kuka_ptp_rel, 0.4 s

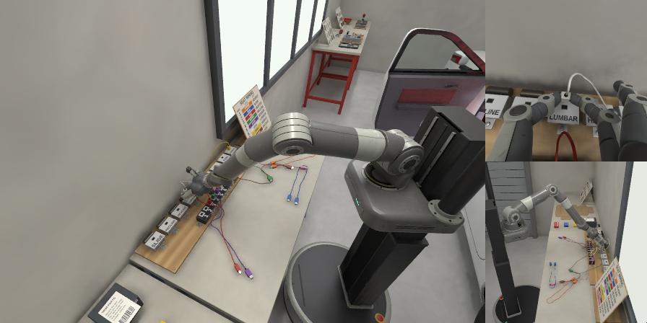R joints -16 67 -30 89 5 -18 128, 834 -139 96, 69 -30 -66, -36 -93 4, 14, tips 0 -21 176, 30 94 176, 0 16 178, -30 94 177. Torso joints 892. Base. Camera 528 639 951, 4 -76 -65, -100 -4 -1

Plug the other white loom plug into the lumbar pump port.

PTP_REL {A1 -3.70, A2 0.78, A3 -3.49, A4 -2.57, A5 -1.59, A6 12.52, A7 -3.64}
GRIP(0.5)
SET_thumb({thumb_x 0.0, thumb_y 1.5, thumb_z -0.7})
SET_middle({middle_x 0.0, middle_y -1.9, middle_z -0.8})
